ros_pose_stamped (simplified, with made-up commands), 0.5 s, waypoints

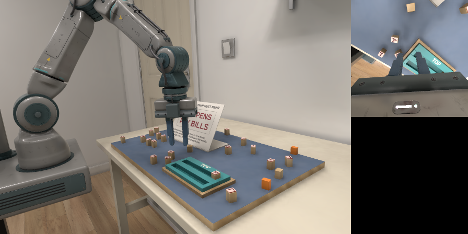R 404 -263 89, 1 0 -100, 74 -68 0, 29. Base. Camera 109 -812 299, 46 86 -22, 87 -48 -7
pose: {position: {x: 0.4042, y: -0.2630, z: 0.0891}, orientation: {x: 0.915, y: 0.403, z: 0.004, w: 0.000}}
gripper: {position: 0.0288}
base: {forward: 0.0000, left: 0.0000, turn_left: 0.000}

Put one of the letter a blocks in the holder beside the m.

pose: {position: {x: 0.4014, y: -0.2143, z: 0.0752}, orientation: {x: 0.959, y: 0.282, z: 0.003, w: -0.001}}
base: {forward: 0.0007, left: 0.0000, turn_left: 0.000}
